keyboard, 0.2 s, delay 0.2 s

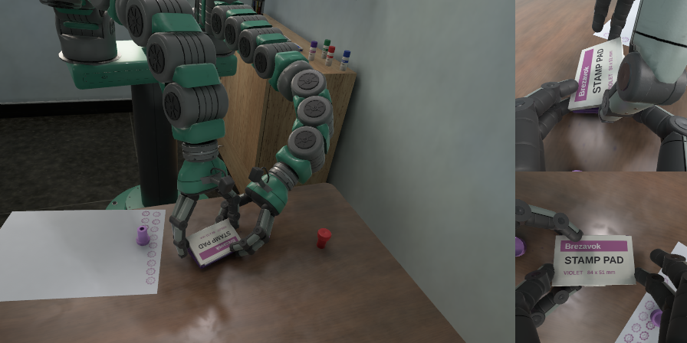R -35 472 463, 15 95 -27, -75 -7 -66, 96, tips 0 -60 145, 12 62 147, -12 44 148. L 1 497 482, -61 53 -59, -64 11 76, 50, tips 0 33 144, 12 -33 146, -12 -35 147. Camera 519, 7 57 82, 99 -12 0

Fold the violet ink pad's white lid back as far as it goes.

R> x15 L> z6 thumb 0 3 0 index 0 -3 0 middle 0 -2 0
